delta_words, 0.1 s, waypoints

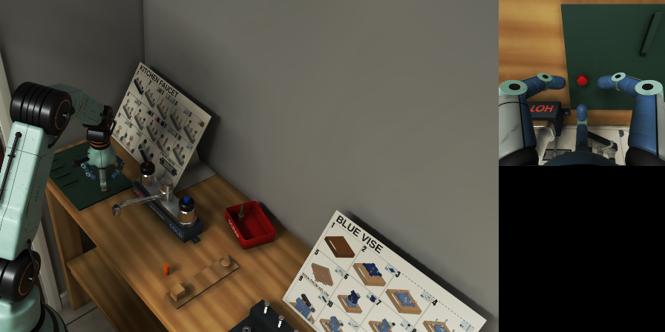R -356 1075 1172, 0 100 -1, -22 1 97, 53, tips 0 -35 136, 30 17 136, -30 18 136. Base. Camera 1125, 7 63 77, 99 -11 0

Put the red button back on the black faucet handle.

R down 5 tipaway 0 close 7t500504498i495498497m505497497 B500500500
